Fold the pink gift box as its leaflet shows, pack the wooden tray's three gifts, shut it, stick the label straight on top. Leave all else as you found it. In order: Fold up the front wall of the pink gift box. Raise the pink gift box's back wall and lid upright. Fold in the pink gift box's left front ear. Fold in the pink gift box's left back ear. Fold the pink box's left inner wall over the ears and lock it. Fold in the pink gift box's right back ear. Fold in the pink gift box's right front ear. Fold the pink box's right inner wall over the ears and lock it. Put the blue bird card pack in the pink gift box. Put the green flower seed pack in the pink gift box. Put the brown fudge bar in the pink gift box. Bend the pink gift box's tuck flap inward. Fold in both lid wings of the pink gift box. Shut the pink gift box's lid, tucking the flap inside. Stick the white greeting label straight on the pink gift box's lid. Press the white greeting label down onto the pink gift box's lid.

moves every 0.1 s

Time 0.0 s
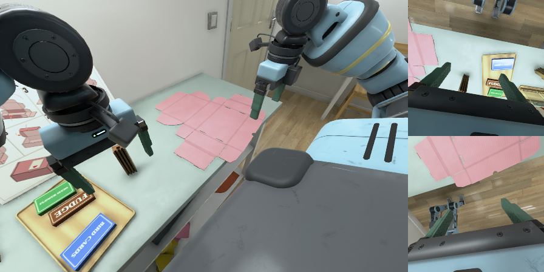C544 R543561343499600501571500571110e610541327 L459566295500600500429501430110e410520235 E455545

hold
E510502
E535506
E568513
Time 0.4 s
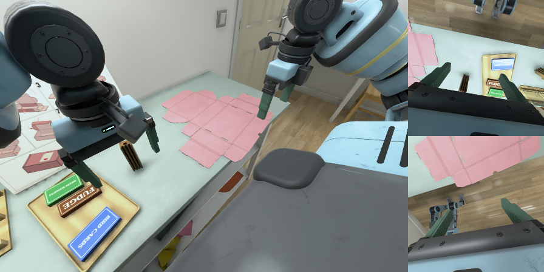C545 R551561340499600501576500565110e617541318 L464565298500600500424501435110e411520242 E459545

E600518
E621522
E625523
E610520
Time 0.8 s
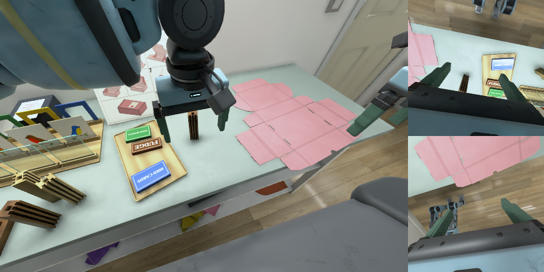C550 R596559304500600501598500521110e645539253 L500564308501600500402501479110e427519284 E488551

E580515
hold
hold
hold
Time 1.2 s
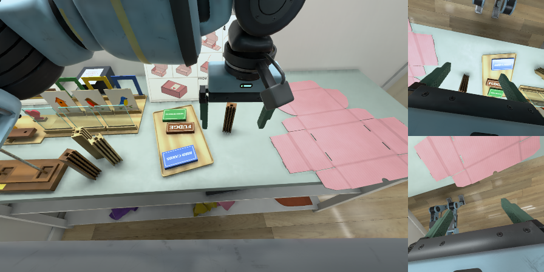C553 R609559282500600501600500501110e646539223 L516563307501600500400501500110e439518299 E500553

hold
hold
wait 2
R500498500 L500498500e502507502
R500491500e500493500 L500491500e504515504
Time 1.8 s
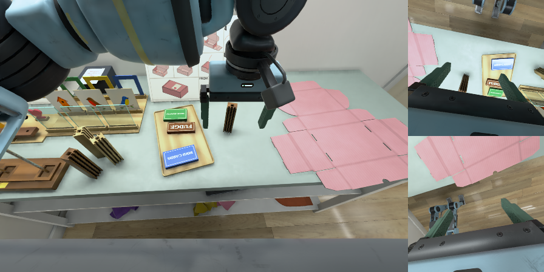C553 R609559282500600501600500500110e646539223 L516563307501600500400501500110e440520299 E500553

R499484500501500500500e500487501 L500483500501500500500e508520503
R499480500e500483501 L500480500e511519501
R500482501500500500500e500482500 L500483500e511516499
R500491501e500487499 L500492501e509516498
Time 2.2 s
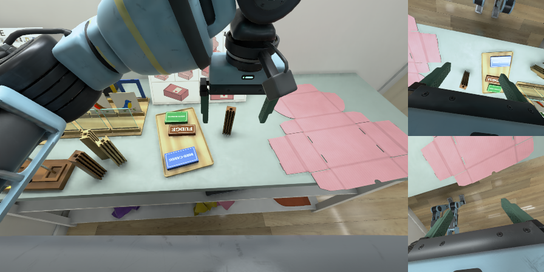C553 R609557284500600501600500500110e646538225 L516561309501600501400501500110e443533302 E500553

Re500497501 L500500501499500500500e506514498
Le503508499
hold
hold
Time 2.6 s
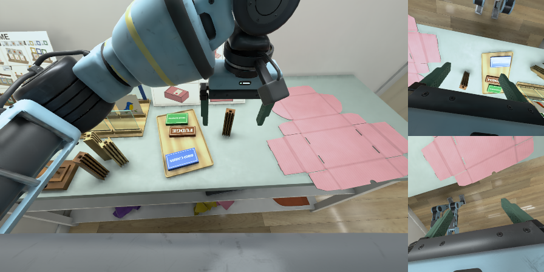C553 R609559285500600501600500500110e646540226 L516564310501600500400501500110e445539302 E500553

hold
R500500500
B500497500
B499495500
B499492501
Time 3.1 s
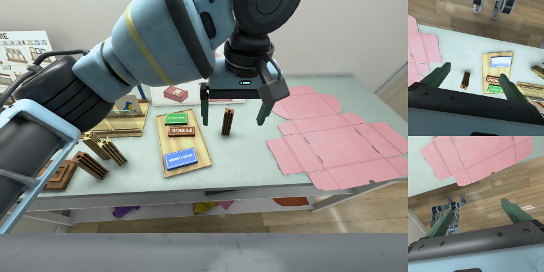C553 R609559285500600501600500500110e645540226 L516564310501600500400501500110e445539302 E500553

B499489501
B498487501
B498485501
B498482501
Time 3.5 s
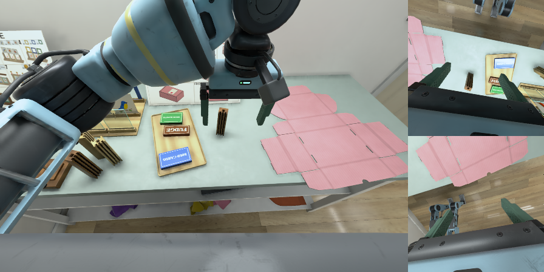C553 R609559285500600501600500500110e645540226 L516564310501600500400501500110e444539303 E500553

B497480501
B497478501
B497476501
B497473502
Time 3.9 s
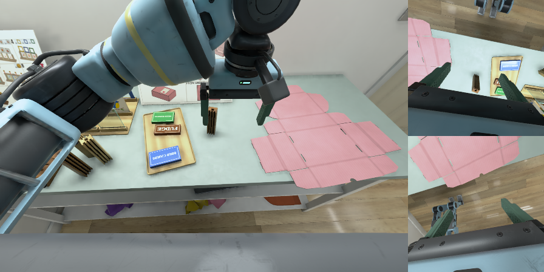C553 R609559285500600501600500500110e645540226 L516564310501600500400501500110e444539303 E500553

B496471502
B496470502
B496469502
B496467502
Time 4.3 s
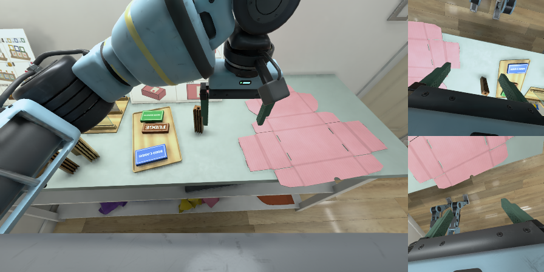C553 R609559285500600501600500500110e644540226 L516564310501600500400501500110e444539303 E500553

B496465502
B496464502
B495462502
B495461502
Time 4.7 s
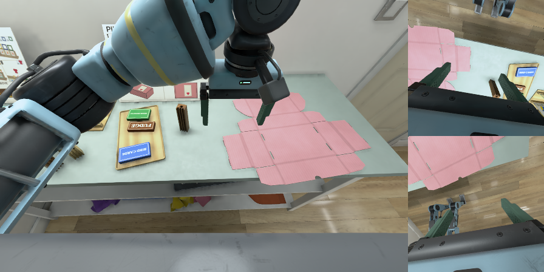C553 R609559285500600501600500500110e644540226 L516564310501600500400501500110e443539303 E500553

B495461502
B495461503
B495460503
B495460502
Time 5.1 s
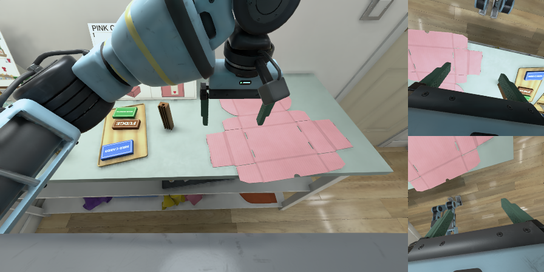C553 R609559285500600501600500500110e644540226 L516564310501600500400501500110e443539303 E500553

B495460502
B495460503
B495460503
B495460502
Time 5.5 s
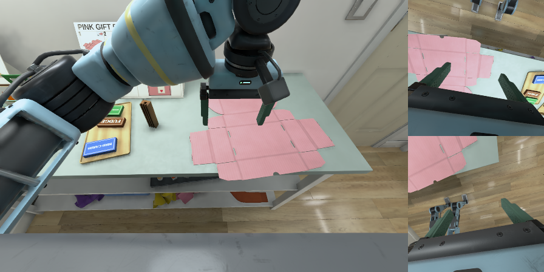C553 R609559285500600501600500500110e644540226 L516564310501600500400501500110e443539303 E500553

B495460502
B495461502
B495462502
B495464502
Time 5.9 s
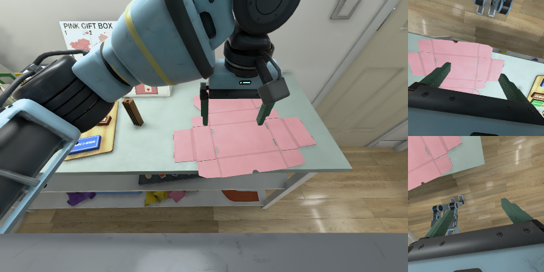C553 R609559285500600501600500500110e644540226 L516564310501600500400501500110e443539303 E500553

B495465503
B496466503
B496467502
B496469501
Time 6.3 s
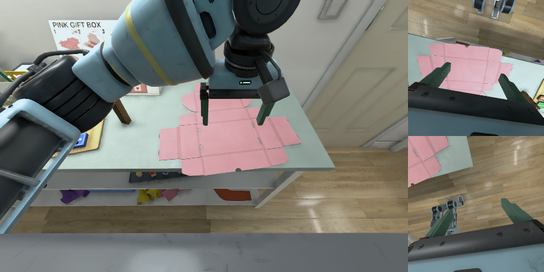C553 R609559285500600501600500500110e644540226 L516564310501600500400501500110e443539302 E500553

B496471501
B497473502
B497475502
B497477502
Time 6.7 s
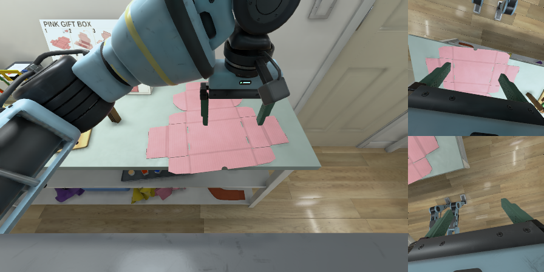C553 R609559285500600501600500500110e644540226 L516564310501600500400501500110e444539302 E500553

B497479501
B498481501
B498484501
B498486501
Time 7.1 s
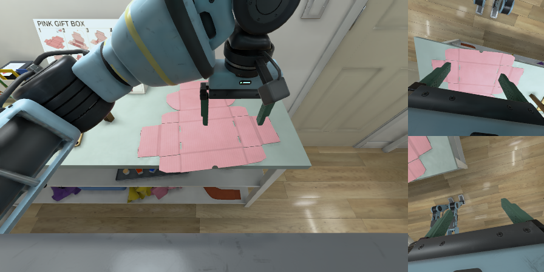C553 R609559285500600501600500500110e645540226 L516564310500600500400500500110e444539302 E500553

B499489501
B499491500
B499494500
L500500500 B499496500
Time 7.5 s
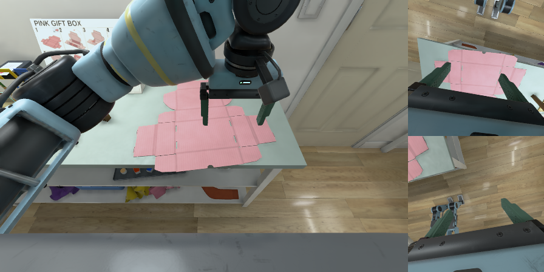C553 R609559285500600501600500500110e645540226 L516564310500600500400500500110e445539302 E500553

hold
hold
hold
hold
hold
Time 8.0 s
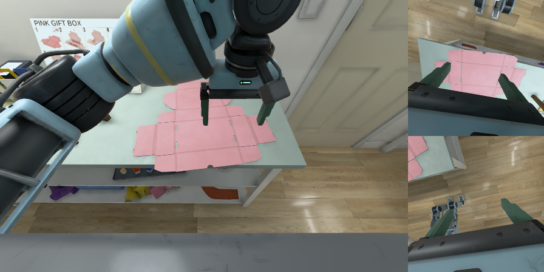C553 R609559285500600501600500500110e646540226 L516564310501600500400501500110e445539302 E500553

R500501502500501501500
R500503504501501502500
R501505506502502503500
R501506507502502504500
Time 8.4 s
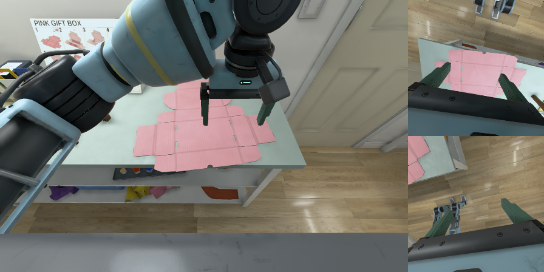C553 R610560286497600503600503498110e646541226 L516564310501600500400501500110e445539302 E500553

R500507509502503505500e499510502
R499507511502503505500e499514505
R498508514503503506500e499515504
R498510516503503507500e498516506
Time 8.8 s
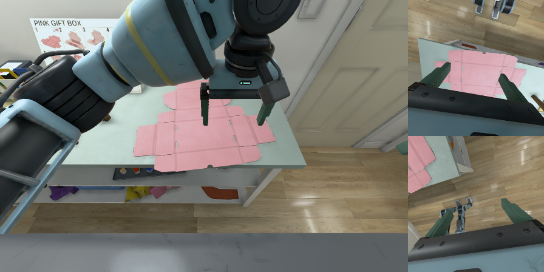C553 R609563291490599506599511494110e645546227 L516564310501600500400501500110e445539302 E500553

R497511518503503507500e498517506
R494512521503503508500e497518509
R492513524504503508500e495519513
R490513526504502508500e494519515
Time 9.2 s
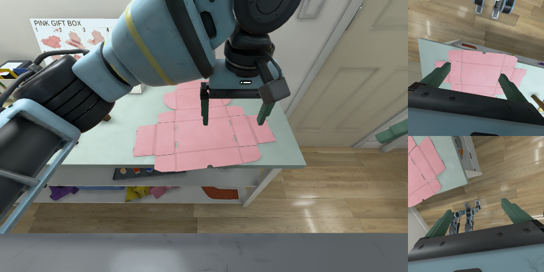C553 R607569300479597512597523490110e644554231 L516564310501600500400501500110e445539302 E500553

R487513529504502508500e493518518
R484512531504501507500
R481511532504500506500e491515523
R478509534504500506500e490512525
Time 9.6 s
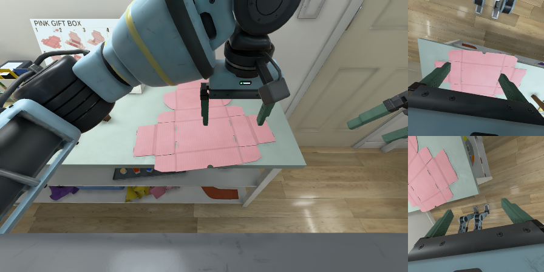C553 R601574313469593517594533490110e640561240 L516564310501600500400501500110e445539302 E500553

R474509536504499505500e489509527
R471507536505498504500e488505529
R469505535505498503500e486503531
R467503534504497502500e485500532
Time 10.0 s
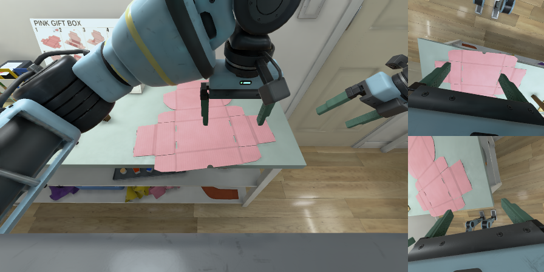C553 R589577328462590522592540495110e635564253 L516564310501600500400501500110e445539302 E500553

R465501533504497500500e484496532
R465499531504497498500e484491532
R465497528504496497500e484488530
R467496525504496496500e484485528
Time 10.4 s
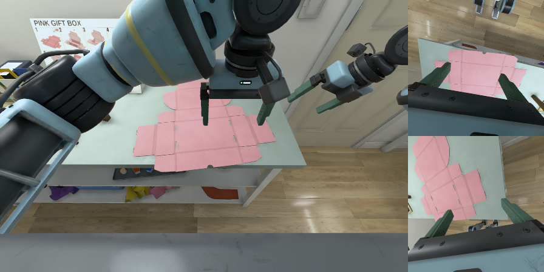C553 R574577342463590524593538501110e628560267 L516564310501600500400501500110e445539302 E500553

R469495523504497495500e484483526
R471495521504497494500e484482524
R473494519504497493500e484479522
R477492517504498493500e485476520
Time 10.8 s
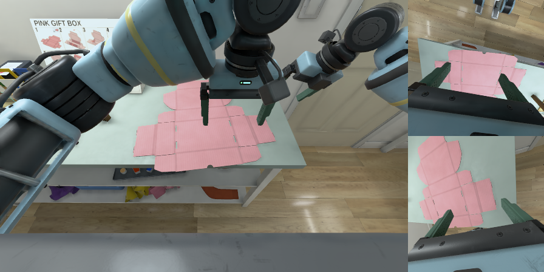C553 R561575351470591528595529508110e620552278 L516564310501600500400501500110e445539302 E500553

R481492516504498492500e486477517
R484492515505499492500e486478515
R487491514505499492500e487477512
R489491512504499492500e488478510
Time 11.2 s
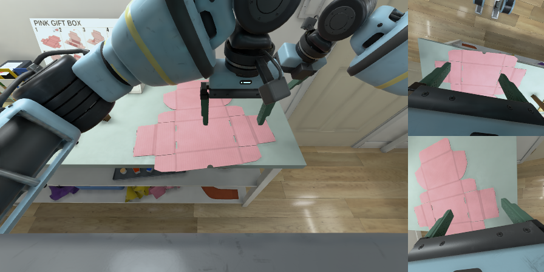C553 R554572358480592533598517511110e614542285 L516564310501600500400501500110e445539302 E500553

R492491512504500493500e488479509
R494492511504500494500e491481506
R496492510504500494500e490483506
R497494508504500494500e493488504
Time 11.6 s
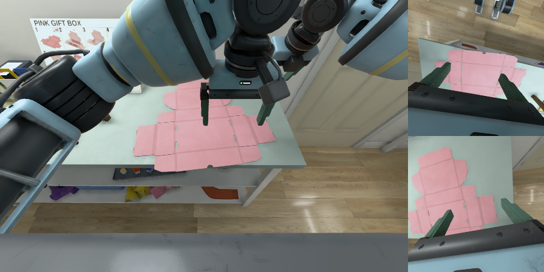C553 R551569363490592538599506512110e609534288 L516564310500600500400500500110e445539302 E500553

R498493507504500496500e494486503
R500496504502500497500
R500493503502500498500
R500500501
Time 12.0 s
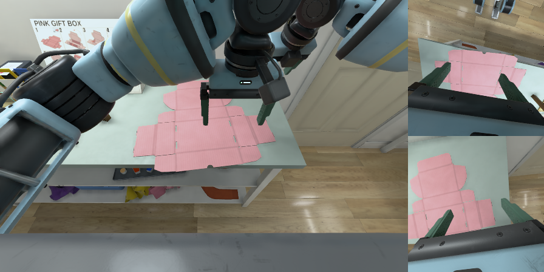C553 R551566365494591542599501512110e608530289 L516564310501600500400501500110e445539302 E500553

hold
hold
hold
R499504502500500500460 L491503506502500500460e489495501
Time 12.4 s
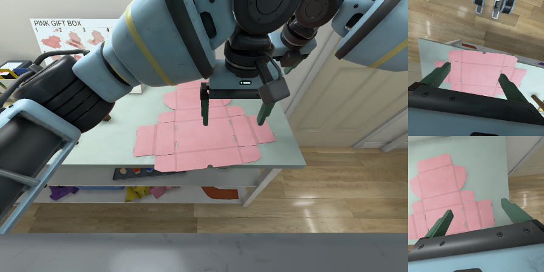C553 R551566365494591542599500512110e607530289 L516564310501600500400501500110e445539302 E500553

R499509505500500500460 L482506514503499500460e475490501
R499511506500500499460 L471510522505498500460e465484501
R498511505500500500460 L464512526506498501460e457478498
R499515506500500500460 L460513528507498501460e456477495
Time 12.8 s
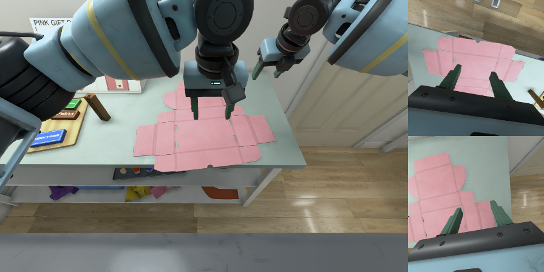C553 R550570367495591542599500512057e606532290 L503568320499600508400500498058e431533302 E500553

R499516508500501500460 L461511529507498500460e458486493
R499522509500501500460 L461514530507498500460
R499521509500500500465 L460513531507498500463
R499522507 L460513530507498501500
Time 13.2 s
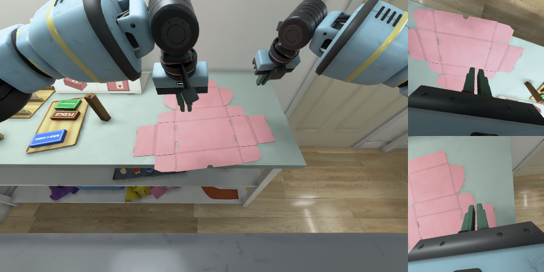C553 R550579371495591542599500512000e604536292 L485574333499598519400500495001e415531299 E500553

R499522506 L460513529507498501500
R500522505e497507502 L461515529507498501500
R499522505 L462518529507498500500
R499522504 L463521528507498500500
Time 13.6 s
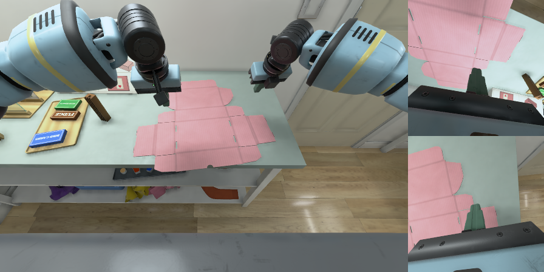C553 R550589373495591542599500512000e603540293 L469581346498596529400500492000e402536295 E500553

R500523503 L464525527507498501500
R500522503 L468528524506498501500
R500521503 L470532523506498500500
R500518502 L471536522505498500500
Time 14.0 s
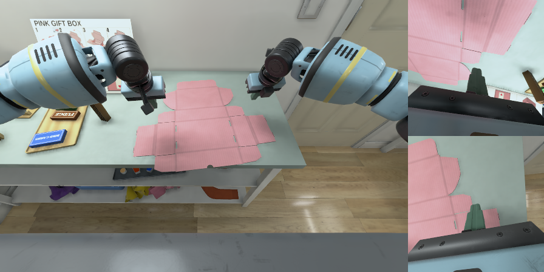C553 R550599375496591542599500512000e601545293 L455594356496593537401500489000e394543291 E500553

R499513501 L473536520505499501500
R499511501 L480529515504499501500
R500510501 L485521511503499500500
R501506501 L492511506
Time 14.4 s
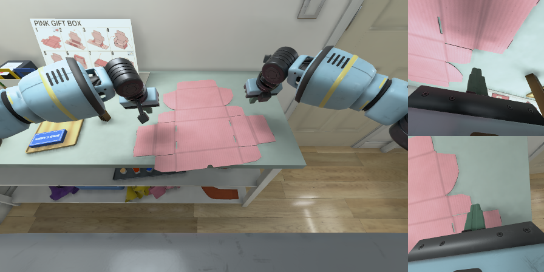C553 R550603375496591542599499512000e601547293 L446606362495591541401500488000e391550289 E500553

R500502500 L497504502501500500500
hold
hold
R501510499e502502498 L499509499
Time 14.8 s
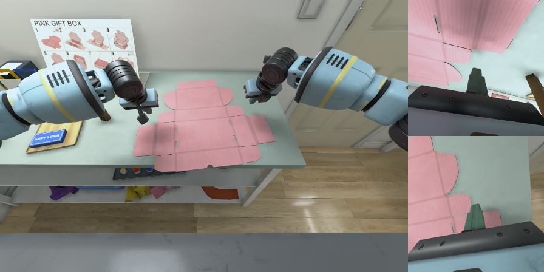C553 R550604375495591542599500512000e601548293 L446606363495590542401500488000e391550288 E500553

R502520497e503507497 L498519499
R503525496500500501500e503511497 L497525499
R503523497e502510498 L497524499500501500500
R502520498 L498520498
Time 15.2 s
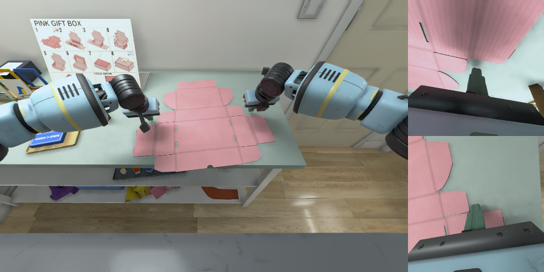C553 R551614374495591542599500512000e601551292 L445616362495591542401500489000e390554287 E500553

R501516497500501500500 L500516498499501500500
R501508491498502500500 L501508497495503499500e502498502
R503504483494503499500 L502504494491506499500
R504501477492505499500 L503503492488507499500
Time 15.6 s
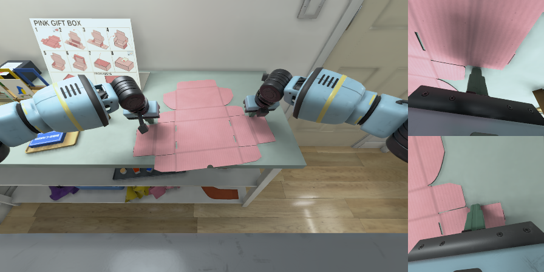C553 R552617368497593537600500508000e602553291 L445619360498594534400500495000e391554288 E500553

R503500473491506499500 L503502492488507499500
R502500475491506500500 L502502494493505500500
R502499480492505500500 L501500497497502500500
R501491490494502500500e500492501 L501493501497500500500
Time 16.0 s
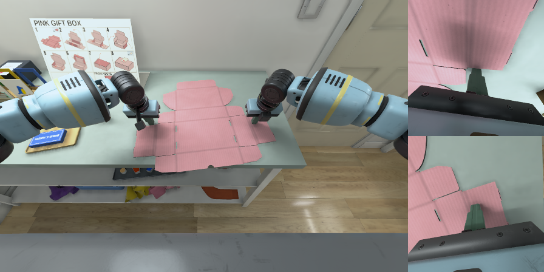C553 R552617359499597526600500500000e605552290 L446619359500597525400500500000e393554289 E500553

R499483498495500500500e497486504 L502484504496500500540
R497482497496500499500e497489503 L507483505496500500540
R494487489 L515490504496500500540
R488488476 L529494506496500500540
